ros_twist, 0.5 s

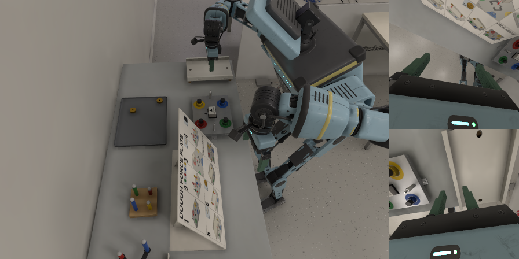R 371 -301 112, 0 0 -100, -18 -98 0, 40. L 436 348 287, 0 0 -100, 0 -100 0, 110. Base. Camera 730 787 1006, -15 -61 -77, -97 25 -1

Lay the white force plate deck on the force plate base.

right_twist: {linear: {x: 0.004, y: -0.007, z: -0.043}, angular: {x: 0.00, y: 0.00, z: -0.01}}
right_gripper: {position: 0.040}
left_twist: {linear: {x: 0.000, y: 0.000, z: 0.000}, angular: {x: 0.00, y: 0.00, z: 0.00}}
left_gripper: {position: 0.110}
cmd_vel: {linear: {x: 0.000, y: 0.000}, angular: {z: 0.000}}
